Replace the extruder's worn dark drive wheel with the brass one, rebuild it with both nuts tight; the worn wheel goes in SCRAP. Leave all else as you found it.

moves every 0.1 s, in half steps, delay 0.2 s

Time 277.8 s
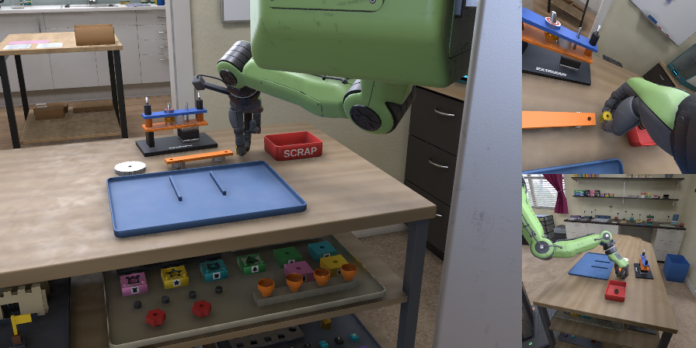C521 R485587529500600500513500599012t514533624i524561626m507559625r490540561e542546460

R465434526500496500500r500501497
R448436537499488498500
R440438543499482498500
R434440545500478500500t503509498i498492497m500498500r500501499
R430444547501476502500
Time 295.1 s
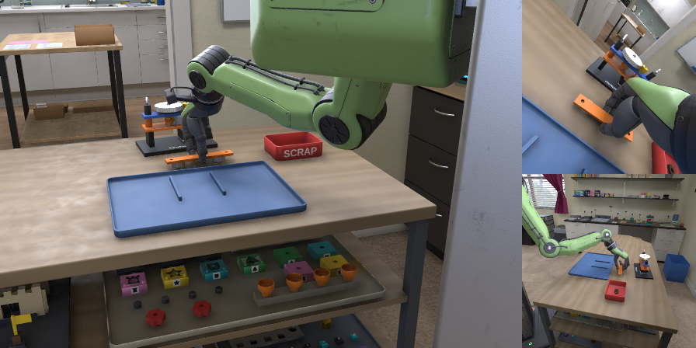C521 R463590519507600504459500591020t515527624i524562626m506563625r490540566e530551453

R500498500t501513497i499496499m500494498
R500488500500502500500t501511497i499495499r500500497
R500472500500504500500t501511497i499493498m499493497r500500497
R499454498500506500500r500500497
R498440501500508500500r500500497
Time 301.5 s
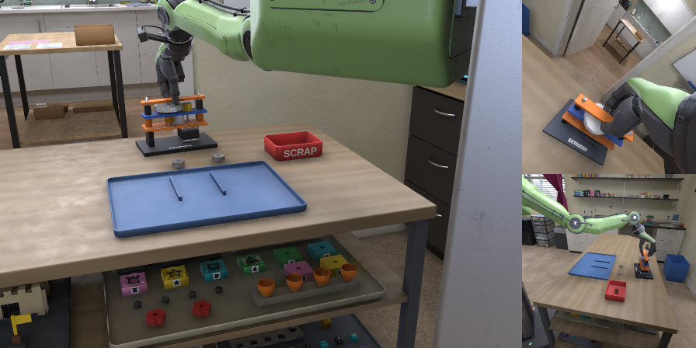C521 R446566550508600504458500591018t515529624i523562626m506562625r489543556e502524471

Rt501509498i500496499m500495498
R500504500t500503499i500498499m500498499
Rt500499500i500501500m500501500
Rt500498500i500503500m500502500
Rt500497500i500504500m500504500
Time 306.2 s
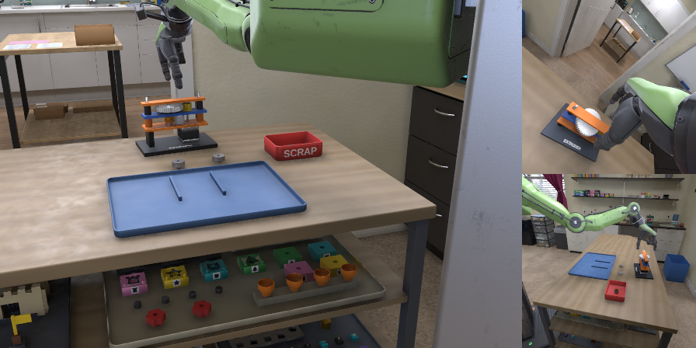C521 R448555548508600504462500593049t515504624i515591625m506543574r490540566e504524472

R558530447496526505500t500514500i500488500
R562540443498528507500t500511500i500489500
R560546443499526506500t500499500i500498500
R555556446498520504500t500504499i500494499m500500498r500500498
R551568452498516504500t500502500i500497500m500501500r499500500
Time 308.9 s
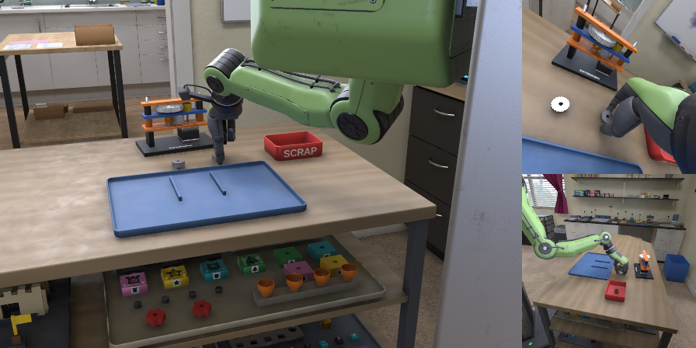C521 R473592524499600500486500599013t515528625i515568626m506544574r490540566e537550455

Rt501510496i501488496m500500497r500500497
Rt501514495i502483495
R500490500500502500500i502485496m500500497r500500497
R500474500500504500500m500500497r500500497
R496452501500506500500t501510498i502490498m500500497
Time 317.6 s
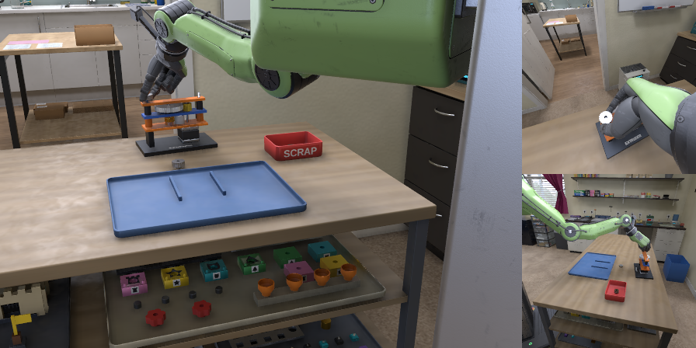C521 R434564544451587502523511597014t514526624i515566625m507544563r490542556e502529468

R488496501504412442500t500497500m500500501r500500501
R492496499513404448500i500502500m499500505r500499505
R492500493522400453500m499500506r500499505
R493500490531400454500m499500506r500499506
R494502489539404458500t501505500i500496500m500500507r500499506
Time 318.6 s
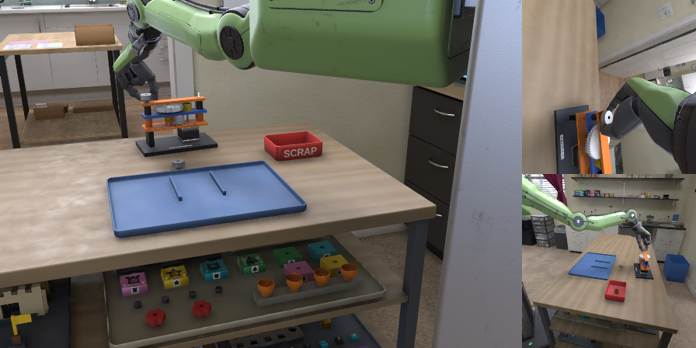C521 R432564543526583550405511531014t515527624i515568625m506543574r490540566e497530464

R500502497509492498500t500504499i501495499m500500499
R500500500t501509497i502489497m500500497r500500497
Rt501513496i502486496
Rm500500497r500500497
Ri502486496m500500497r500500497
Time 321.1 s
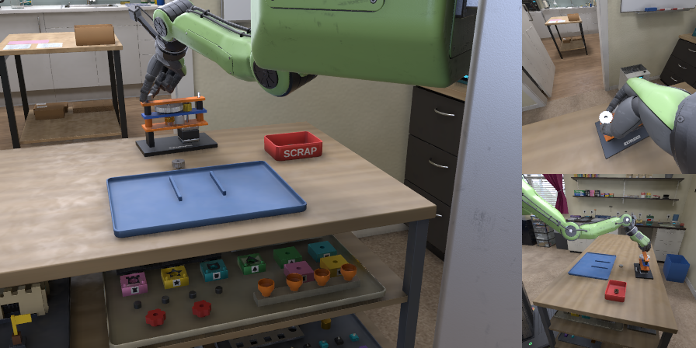C521 R434564544455589499520511597015t515526624i516567625m507544563r490542556e502530467

R490496503505412444500t500497500m500500501r500500501
R492496499513404450500i500501500m500499505r500499505
R494498492521400452500m500500506r500498506
R494500489531400454500i500501500m500500506r500498506
R494504489539404458500t501505500i500496500m500500507r500499506
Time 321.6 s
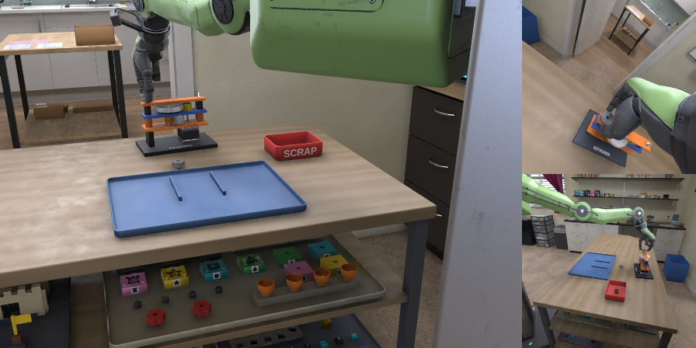C521 R433563544513599495447511584019t515523624i515570625m507544567r490541560e489510472

R496506488548410464500r500500504
R500506487553420470500t500505500
R505506486555432476500t500504500i500496500
R503504490544452485500t500502500i500498500
R501502494524476492500t501506498i501493498m500500499r500500498
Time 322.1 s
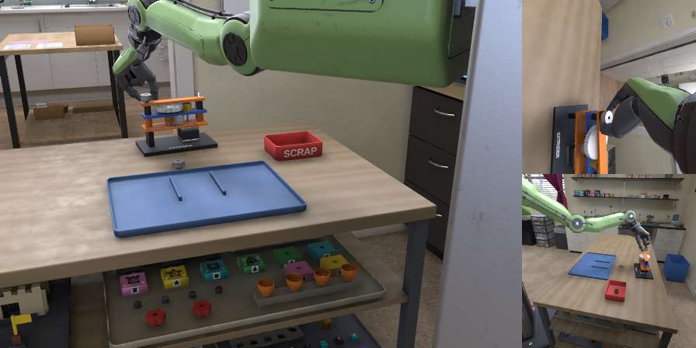C521 R433564543524580555404512526013t515528624i515568625m507544574r490540566e497530464

R500500500498502501500t501511496i502487496m500500497r500500497
R498498507473528508500t501512496i502486496
R497494510457546512500t501512497m500500497r500500497
R499494508452558519500m500500497r500500497
R501496512454568525500t501513497m500500497
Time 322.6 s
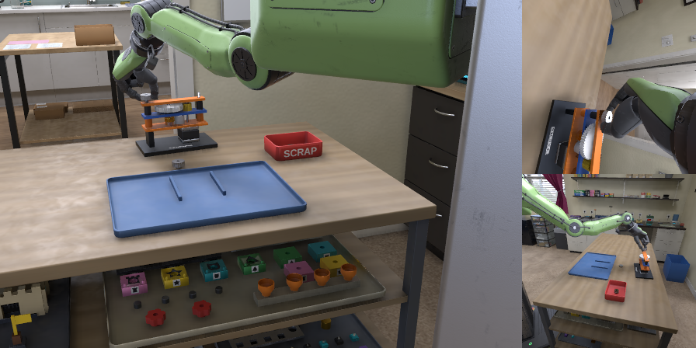C521 R432564543526582552405512529010t515529624i516565625m507544571r490540563e498530464

R503496510456578531500m500500497r500500497
R506496508462584536500
R508498507469588538500m500500497r500501497
R509498506477590540500
R510500503485590544500m500500497r500501498
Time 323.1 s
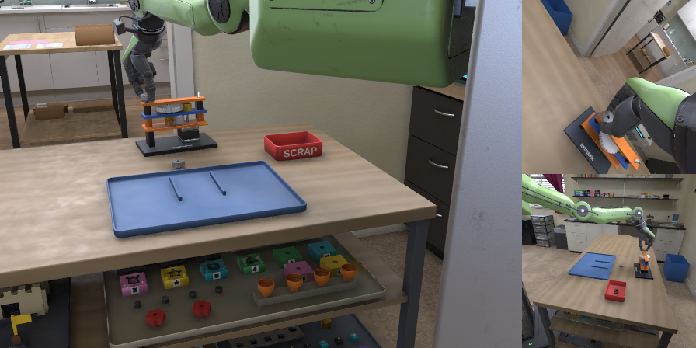C521 R433564544512599493449512585010t515529624i516565625m507544567r490540558e489509472

R510500500492584546500
R512502499497576550500
R510504497503564550500t503514496m500501499r500502499
R509504496506552551500
R506502495507534540500t501507498i500494498r500501500
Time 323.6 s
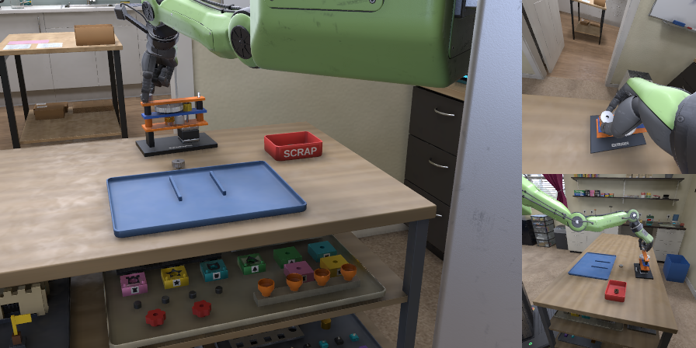C521 R433564544465594493510511599011t514529624i516565625m507544564r490541557e497523469

R503500498505516524500t499500500i500499500m500499501r500498501
R498500501500494493500t499498500i500501500r500498501
R492496503493470460500t500498500i500503500
R486496505491446442500t500497500i500504500
R486496505496426441500
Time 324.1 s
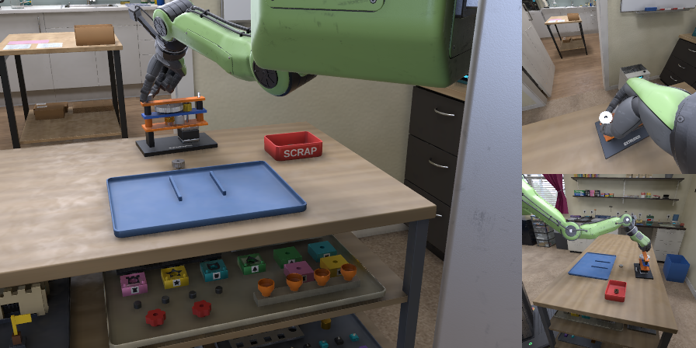C521 R434564544451587502523511597014t514526625i516566625m507544564r490541557e506533466

R488496501504414445500t500497500m500500501r500500501
R490496497512404449500t501498500i500501500m500500505r500499505
R492498493521398452500i500502500m500500506r500499506
R493500490531400454500t501499500m500500506r500499506
R496504491540404460500t500506500i499497500m499500506r500500505
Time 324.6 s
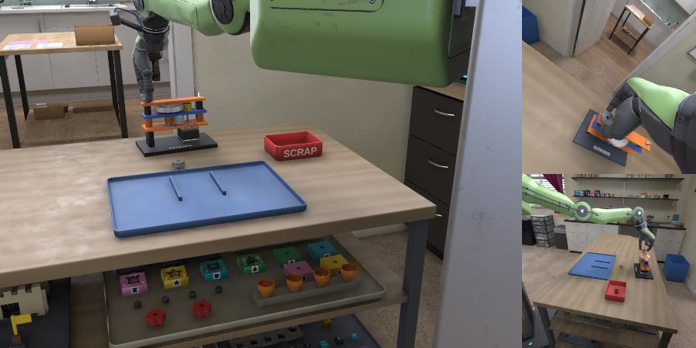C521 R433563543513599494446512584019t515523624i516570625m507543568r490540561e489509472

R499506488548410464500t500506500i499497500
R502506486553420470500
R502506486555432476500t500504500i500496500
R503504490544450485500t500499500
R502502496524476492500t500500499i500501500
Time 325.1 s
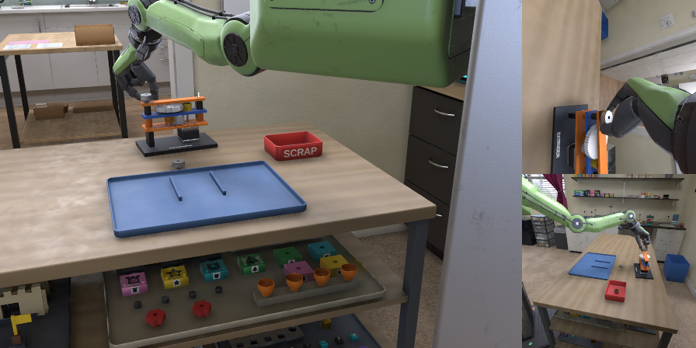C521 R433564543524580555404512526013t515528625i515568625m506543574r490540566e498530464

R502502499509492498500t501505499i501496499r500500499
Rt501511497i501490497m500500497r500500497
R500500500t502514496i502486496
Rm500500497r500500497
Rt501512497m500500497r500500497
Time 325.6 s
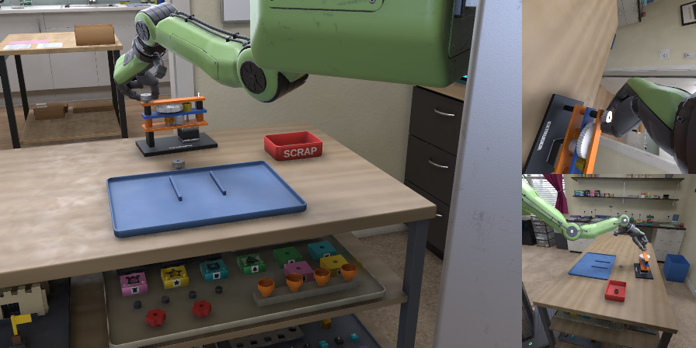C521 R433564543520572566402512516010t515530624i515567625m506543572r490540563e501535462

R498498501490510503500m500500497
R496498505470530507500m500500497r500500497
R497496510457546512500m500500497r500501497
R498496511452558519500
R501496512454570525500t502514496i501489497m500500497r500501498
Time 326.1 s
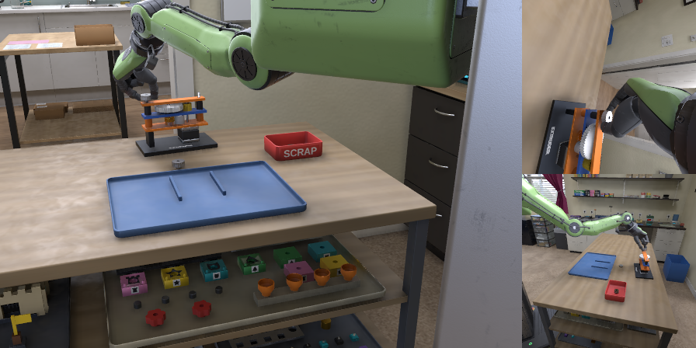C521 R433564543527584547406512533010t515530624i516566625m506543567r490541559e495526465

R501496512456578531500
R504498509462584536500m500501498r500501498
R506498508470588537500
R508500507477588540500
R509500506485588544500m500501499r500501499
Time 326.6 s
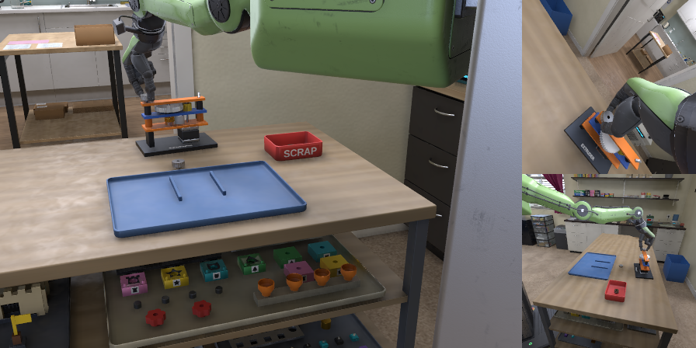C521 R433564543511599493449512585010t514530624i515566624m506544564r490542556e489509472

R511502502492586546500
R512502499497576550500
R510504497503564550500
R509504496508550551500
R509504496508534541500t502507498i501495499
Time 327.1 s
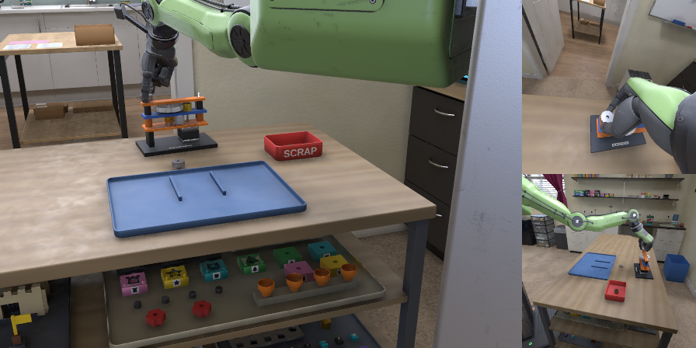C521 R433564543466594493511512599011t514529624i515565624m506545563r490543555e497523470

R506502498505516524500t501500500i500500501
R498500501500494493500t500499500i500502500
R491498504493470460500t500498500i500503500
R486496505492446443500t500498500i500504500
R486496505497426440500i500502500
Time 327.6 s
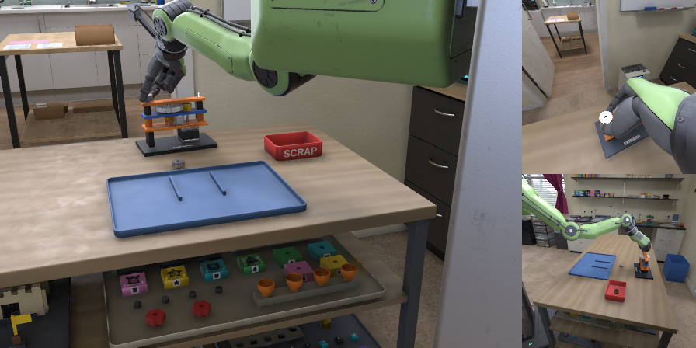C521 R434564544451587502524511597014t515527625i516567625m506545563r490543555e506533466

R490496503502412443500t500499500i500499500
R492498499512404449500t500497500i500499500m500499503r500499503
R494500492521400452500
R494502489531400454500i500501500m500499504r500498504
R494502489539404458500t500506500i499497501m500499509r500498509
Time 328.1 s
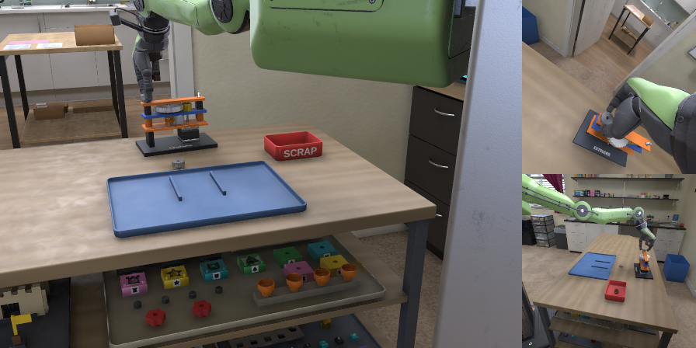C521 R433564543513599494447512584018t515523624i516568625m506544565r490542558e489509472

R498506487545412464500t500506500
R500506487551422472500t500506500i500496500
R503506488553432478500t500503499i500496499r500500501
R504506489545450484500t501507498i502491498m500501499r500500498
R502504493527474492500t501512497i502486496m500500497r500500497
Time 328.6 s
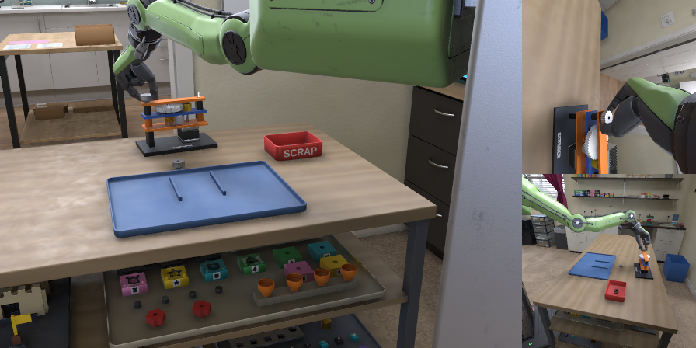C521 R433564543526584548406511532012t515528625i515567626m506543574r490540566e494525466

R500500500500500500500t501512496i503484495m500500497r500500497
R498496504475526506500t500512497i502484495m500500497r500500497
R498494507460544513500t500511497i502485496m500500497r500500497
R498494511453558518500t501513497i502485496m500500497r500500497
R501494512452568523500m500500497r500500497
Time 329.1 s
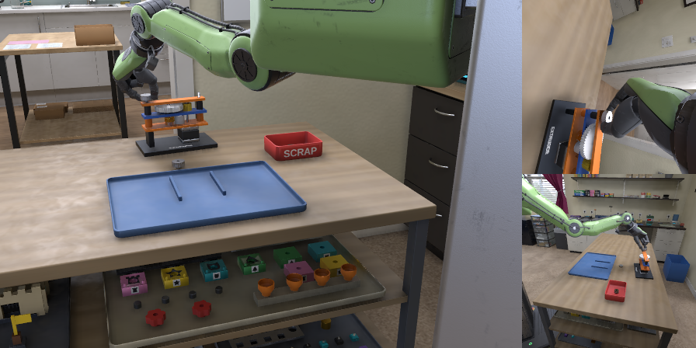C521 R432564543525581553405512528010t515529624i515566625m506544570r490540562e498531463

R503496510456578531500t502514496m500500497r500501497
R506496511461584534500m500500497r500501497
R508498507469586538500t501512497i501488497m500500497
R509500506477590540500t501507498i501492498r500501498
R510500503484590542500t501506499i501494499m500501498r500502499
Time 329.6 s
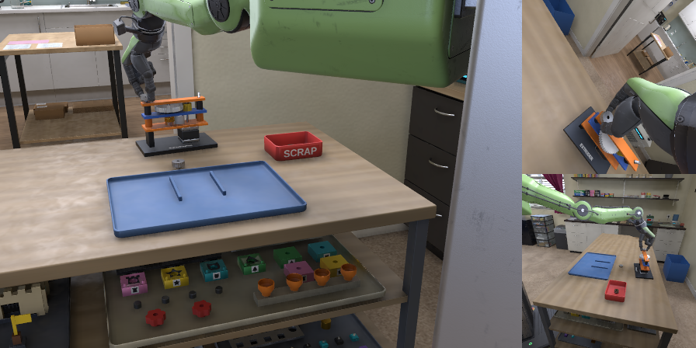C521 R433564544512599494447512584011t515529624i515565625m506544565r490541557e489509472

R510500500489586546500m500501500r500501500
R510502497497578550500r500500501
R511504494503566550500t502509498i501492498
R511504494507552550500t503510497i501491497
R506504495507536542500t501506499i500495499
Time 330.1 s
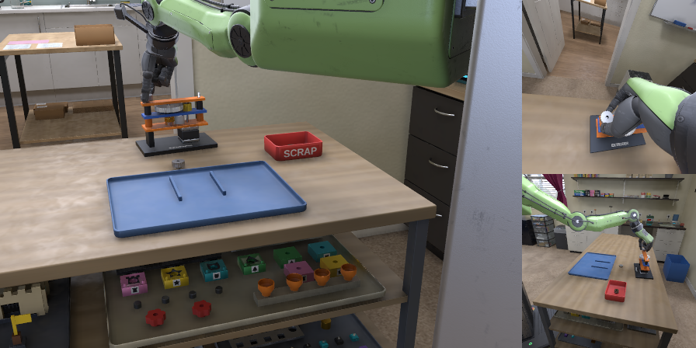C521 R433564544466594493510511599012t514528625i516565626m506545564r490542557e497523470

R502502496506518525500t500501500i500500501
R496500501500496497500t500498500i500502500
R489498506492472463500t500497500i500503500
R486496508491448444500t500496500i500504500
R486496505496428441500t501495500i500505500m500500502r500499501
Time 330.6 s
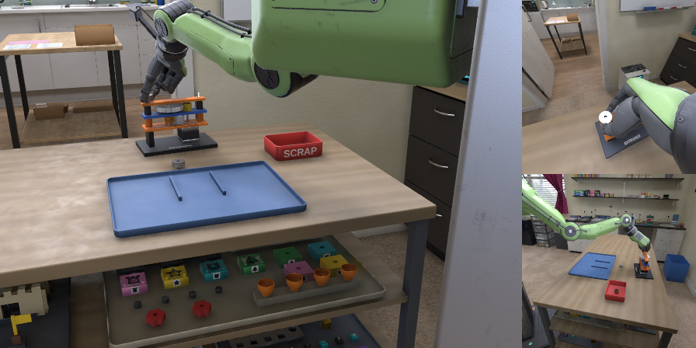C521 R434564544450586502524511596014t514527625i515566626m506545564r490542557e506534466

R491496502502414443500m500499505r500499505
R493496498510404447500t501498500m500500506r500498506
R492498493521400452500m500500506r500499506
R493500490531400454500m500500505r500499504
R494502489539404458500t500506500i499494500m500499504r500500503
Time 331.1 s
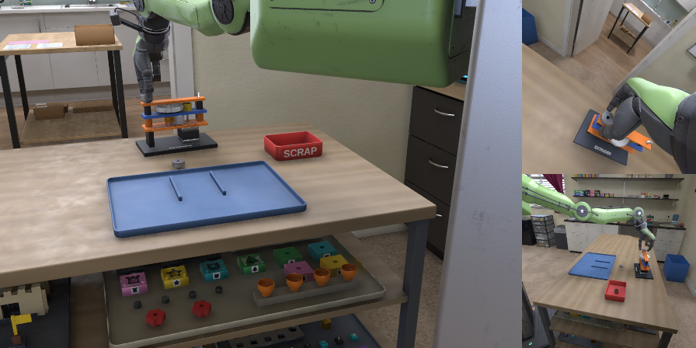C521 R433563544507599490456512589022t515522625i515572626m506544569r490540562e490511472

R499504488545412464500
R500506487550422470500t500506500i500494500
R503506488552432476500
R503506488547446482500t501504499i501494499m500500499
R502504493528470491500t501508498i502489497m500500497r500500497
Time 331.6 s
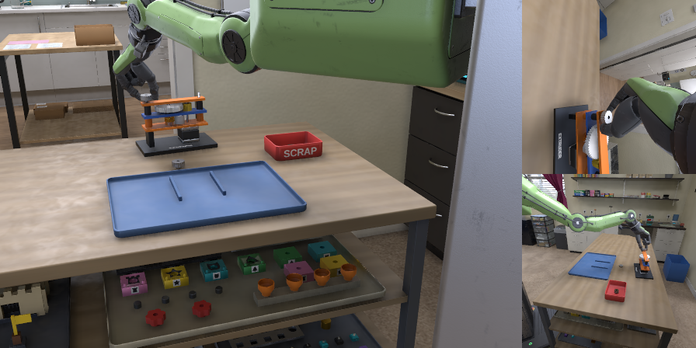C521 R433564543525581553405512528013t515528625i515567626m507543574r490540566e497529464

R500502497510490497500t501513496i502483495
Rm500500497r500500497
Rt501513496i503483495m500500497r500500497
Rm500500497
Rm500500497r500500497
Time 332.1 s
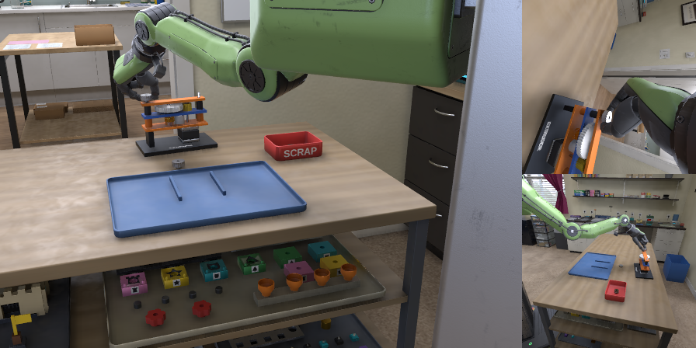C521 R433564543520572566402512516010t515529624i515566626m507543570r490540562e501534462

R500498500491508502500i502484495m500500497r500501497
R500498503475526506500
R498496507460544513500m500500497r500501497
R499494508452558519500
R501496512451568524500t501512497i502486496m500501498r500501498
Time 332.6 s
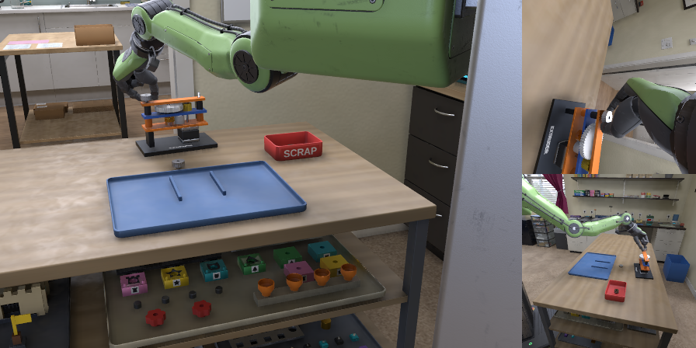C521 R432564543526583549406511531010t515529624i515565625m507543566r490541558e496528465

R503496510454576529500t502514496i503485496m500501498
R504496509460582533500t502510498i502489498r500502499
R509498508468588537500t502508498i501491498m500501499
R509500506476590541500t503510497i501490497
R510500503484590542500t503509498i501491498
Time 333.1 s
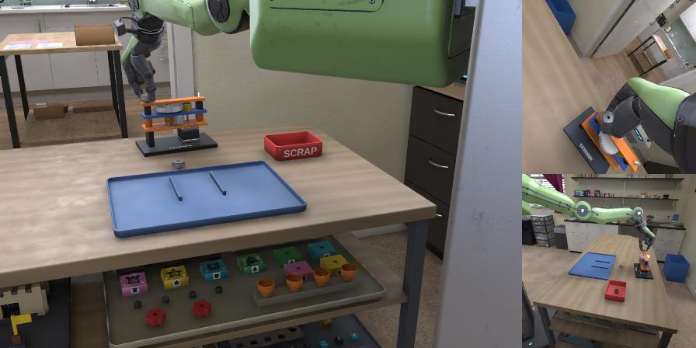C521 R433564544513599494446512584011t514529624i516565626m507545563r490543555e489509472

R510500500491584544500t502510497i501490497
R510502497496578548500t502507499i501494499
R511504494501568552500t502508498i501492498m500500501r500499501
R511504494506554551500t502510498i501491498
R508504494508536544500t501506499i500494499
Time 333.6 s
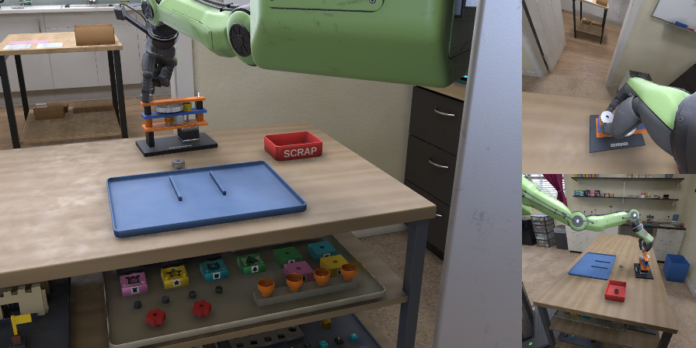C521 R433564544462592495514511598012t515528624i515565626m507545563r490543556e500527468

R505502496505518526500t500501500i500499500m500500499r500501499
R498500501500500500500t499499500i500501500
R491498504493474468500t499497500i500502500
R486496505491450444500t500497500i500504500
R486494505494430439500t500495500i500505500m500500502r500499502
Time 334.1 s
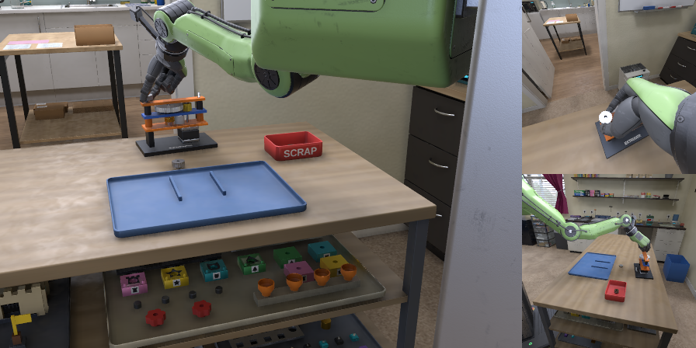C521 R434564544449586503525512596014t515527625i515566626m507545562r490544555e506534466

R490496503502416443500t500497500m500499506r500499505
R492496499510406447500t500498500m499500507r500499505
R492498493518400451500m499500506r500499505
R493500490528400454500m500500505r500499505
R494502489539402458500t501506500i500493500m500499505r500498505
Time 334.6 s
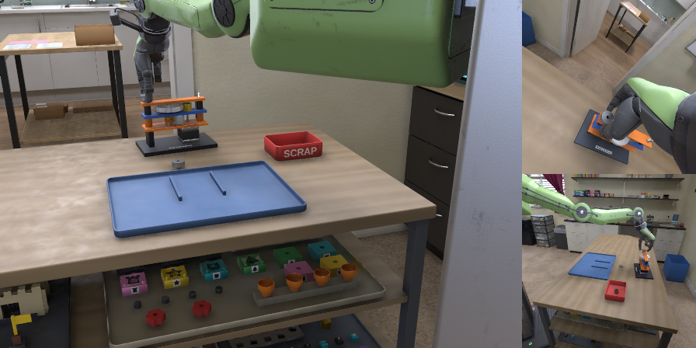C521 R433564544506599490458512590021t514522624i515571626m506544569r490543560e491512472

R497504490545410464500
R500506487550420470500i500493500r500499502
R503506488552430476500t500501500i500496499
R503506488547446482500t500505499i501491498m500500499r500500499
R502504493530468490500t501510497i502486496m500500497r500500497
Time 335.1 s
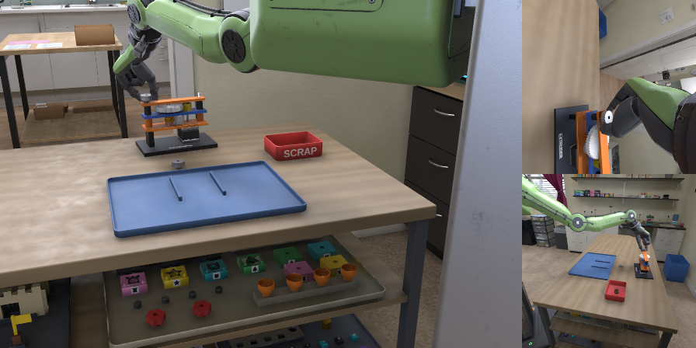C521 R433564543527585546407511534013t515528625i515567627m506543574r490540566e494524466

R502500499506494498500t501513496i503483495
R501496504479520506500m500500497r500500497
R499494508461542512500t501512497i503482495m500500497r500500497
R499494508453558518500i502483495m500500497
R500494510452568523500m500500497r500500497
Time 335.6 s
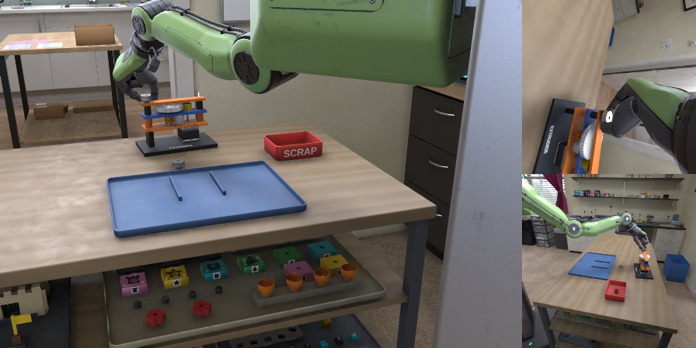C521 R432564543526583550405512530010t516529624i516565626m506544570r490540562e496528465

R504496512454576529500t501514496m500500497
R507496510460582533500m500500497r500501497
R508496507466588538500
R509498506473590540500m500500497r500501498
R511498504482590543500
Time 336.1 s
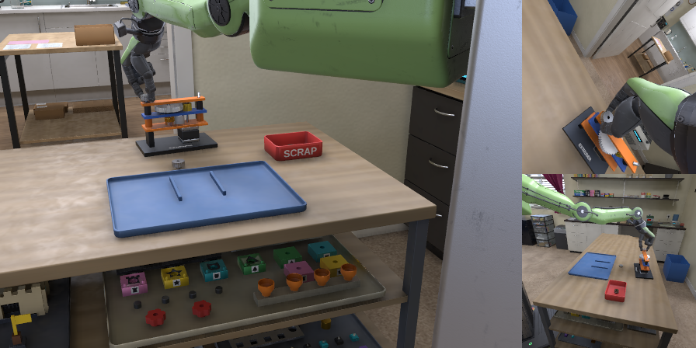C521 R432564544514599495445512583010t515529624i515565626m506544565r490541558e489510472

R512500499489586546500t502510497i502487496m500501498r500501499
R512502496496578548500t502506499i501492498
R512502496500568550500m500501501
R511502494506554551500t502507498r500500501
R508502494509540546500t500506499i500495499m500500501
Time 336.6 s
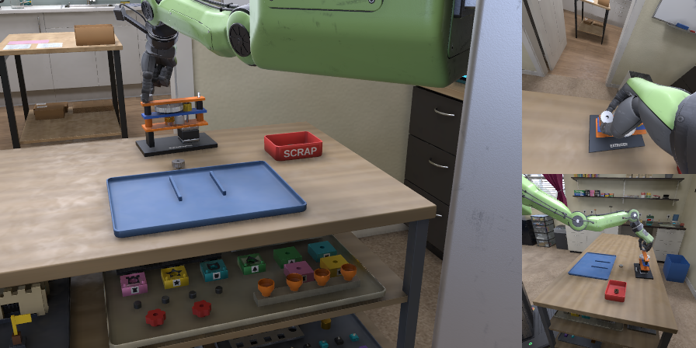C521 R433564544468594492508511599012t515528624i515565626m507544563r490542556e497522470

R504502495504522529500t500502500i500499500m500500499r499500500
R499500498500502503500t500499500i500501500r500500499
R492498503494476469500t500498500i500502500
R486496505490452447500t500497500i500503500
R485494504494432439500t500495500i500506500m500499501r500500501
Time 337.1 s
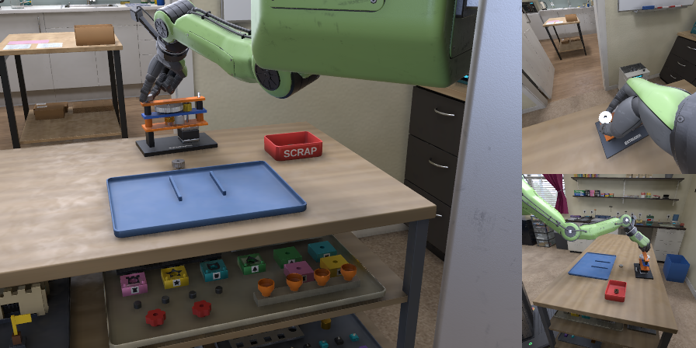C521 R434564544452588501522511597015t515526625i515566626m507545563r490542556e504531467

R490496503501416442500t500497500m500499505r500499505
R493496500510406447500m500500506
R492498496518402451500m500501507r500499506
R491500492528400454500m500500506r500499505
R492502489536402458500t500507500i500493500m500499505r500499505
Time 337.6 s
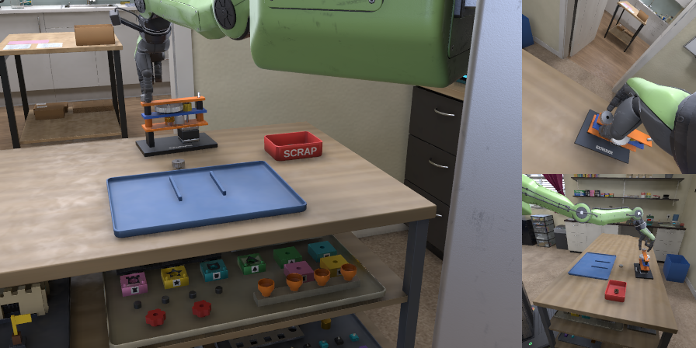C521 R433564544504599490460511591021t515522625i515572626m507544568r490541561e491513472

R498504487544410462500t500506500
R500504487549420468500t500506500i500493500
R503506488552430476500t500503499i500495499
R504506489551442482500t500507498i501491497m500500499r500500498
R504504492533466490500t500512496i502485495m500500497r500500497
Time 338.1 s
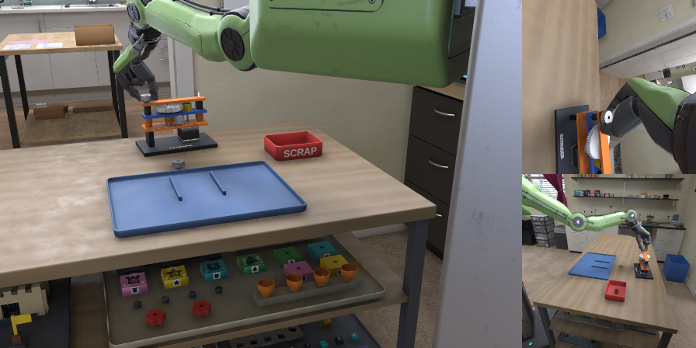C521 R433564543527585544407511535013t515528625i515567626m507543574r490540566e494524466

R502502496512488496500t501513496i503483495
Rt501511497m500500497r500500497
R500500497500500500500m500500497r500500497
Rt500510497i502486496m500500497
Rt500511497i502485496m500500497r500500497
